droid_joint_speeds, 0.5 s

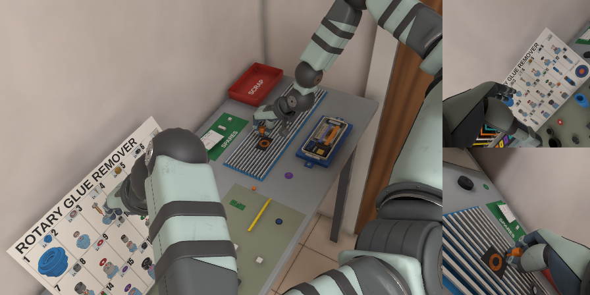R joints 111 29 23 108 16 37 -26, 531 -231 47, 10 -4 -99, 100 -1 10, 0, tips 13 34 104, 20 48 105, 5 41 104, -8 37 47. L joints 147 62 56 121 72 0 -34, 468 293 324, 0 0 -100, -100 0 0, 81, tips 13 10 103, 18 -89 104, 3 -89 105, -11 -90 102. Torso joints 821. Base. Camera 90 513 879, 45 -54 -71, -83 -54 -11

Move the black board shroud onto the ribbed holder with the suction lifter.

[0.22, 0.23, -0.14, 0.49, -0.02, 0.26, -0.09, 1.00, 0.000, 0.000, 0.000, 0.000, 0.000, 0.000, 0.000, 0.000, 0.000, 0.000, 0.000, 0.000, 0.01, -0.01, 0.00, 0.00, 0.01, -0.01, 0.00, 0.00, 0.000, 0.000, 0.000, 0.000, 0.000, 0.000, 0.000, 0.000, 0.000, 0.000, 0.000, 0.000, -0.003, 0.000, 0.000, 0.000]
